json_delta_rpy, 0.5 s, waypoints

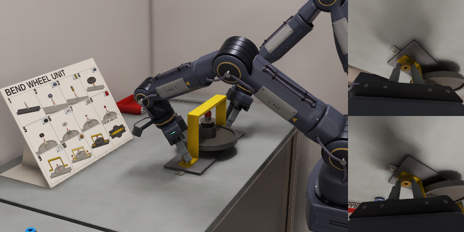R 514 -151 903, 36 29 -89, -62 78 0, 29. L 519 157 903, -36 -29 -89, 63 -78 0, 29. Base. Camera -116 1463 1527, 43 -84 -33, -89 -46 -1

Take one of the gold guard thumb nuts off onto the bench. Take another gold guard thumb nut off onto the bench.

{"right": {"position": {"x": 3.9, "y": 0.0, "z": 2.5}, "rotation": {"roll": 0.4, "pitch": -0.1, "yaw": 67.2}, "grip": 0.19}, "left": {"position": {"x": -3.8, "y": -0.6, "z": 2.2}, "rotation": {"roll": -0.3, "pitch": 0.2, "yaw": 67.2}, "grip": 0.18}, "base": {"forward": 0.1, "left": 0.1, "turn_left": 0.0}}
